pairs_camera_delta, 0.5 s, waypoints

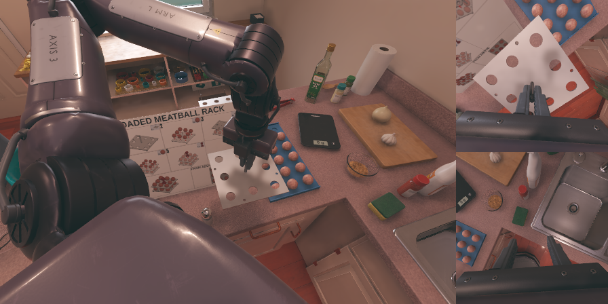R 546 65 380, 20 42 88, 73 54 -42, 53. L 48 28 522, 0 62 78, 87 38 -31, 7. Base. Head 43 52. Camera 694, 0 -62 -79

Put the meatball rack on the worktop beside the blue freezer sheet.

R: position x=+1 y=+0 z=+1 rotation rx=+0.0 ry=-0.1 rz=+0.0 | L: position x=-2 y=+90 z=+124 rotation rx=+0.0 ry=-0.1 rz=+0.1 grip=-7 | base forward=+0 left=+0 turn_left=+0.0 | head pan=-0.1 tilt=+0.0
